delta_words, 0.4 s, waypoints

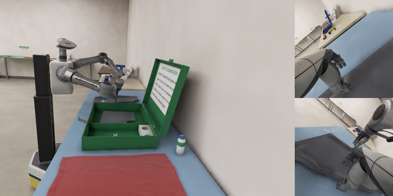R -289 502 1693, -2 100 6, -32 -7 94, 63, tips 12 11 134, 25 90 135, 6 90 135, -11 92 131. L -328 501 1935, 1 100 -3, 18 -4 -98, 58, tips 13 -14 134, 25 -88 135, 7 -89 135, -12 -91 131. Base. Camera 557, 2 26 96, 100 -8 0

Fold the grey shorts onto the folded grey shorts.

R down 37 away 2 tipaway 0 open 1t500500500i500500500r500500500 L down 38 tipaway 0 open 3t500502500i500498500m500499500r500500500 B500500500
